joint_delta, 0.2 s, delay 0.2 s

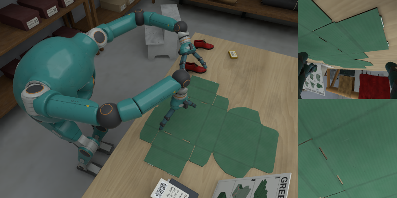R joints 124 32 -68 57 87 -100 -8, 632 -21 866, 4 -3 -100, 49 87 -1, 126, tips 0 -101 126, 12 102 129, -12 102 129. L joints 71 88 -29 95 -69 52 69, 636 300 893, 52 -56 -65, 67 73 -10, 126, tips 0 75 145, 12 -74 147, -12 -74 147. Torso joints 318. Base. Camera 721 -621 1674, -23 62 -75, 94 34 -1

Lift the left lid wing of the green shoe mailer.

R504501501500501498500500t500499499i500500500m500500500 L504415501489463417786500 T498 B500500500
